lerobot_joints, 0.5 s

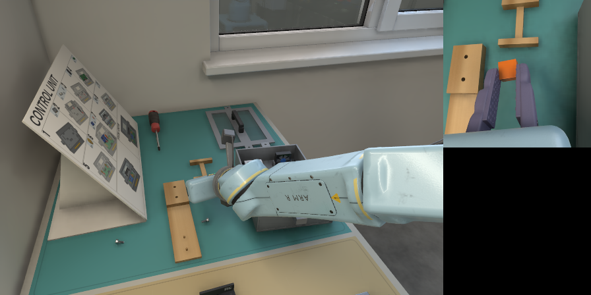R joints 3 68 -46 82 144 -18 110, 616 -439 53, 11 -83 -55, -99 -14 0, 18. Torso joints 515. Base. Camera 738 65 495, -22 -80 -57, -97 26 1
{"j1.pos": 2.8, "j2.pos": 68.4, "j3.pos": -45.8, "j4.pos": 81.6, "j5.pos": 144.3, "j6.pos": -17.8, "j7.pos": 110.5, "grip.pos": 26, "t1.pos": 514.7, "forward.pos": 0.0, "left.pos": 0.0, "turn_left.pos": 0.0}

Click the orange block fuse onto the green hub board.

{"j1.pos": 16.6, "j2.pos": 52.8, "j3.pos": -28.9, "j4.pos": 92.2, "j5.pos": 118.4, "j6.pos": 2.6, "j7.pos": 91.8, "grip.pos": 0, "t1.pos": 514.7, "forward.pos": 0.0, "left.pos": 0.0, "turn_left.pos": 0.0}
